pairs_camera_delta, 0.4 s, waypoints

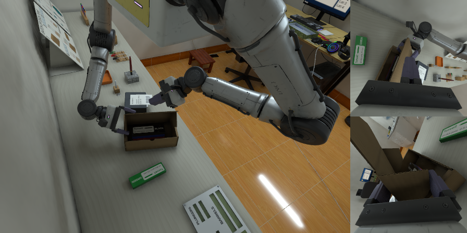R -197 24 822, 93 29 24, -30 95 3, 85. L -75 -55 688, -86 39 34, -32 -92 23, 0. Base. Camera 1539, 12 -66 -75

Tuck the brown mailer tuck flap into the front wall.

R: position x=+0 y=+1 z=+4 rotation rx=+1.0 ry=+0.1 rz=+0.4 grip=-1 | L: position x=-61 y=-6 z=+10 rotation rx=-1.8 ry=+8.4 rz=+1.4 grip=+1 | base forward=+0 left=+0 turn_left=+0.0
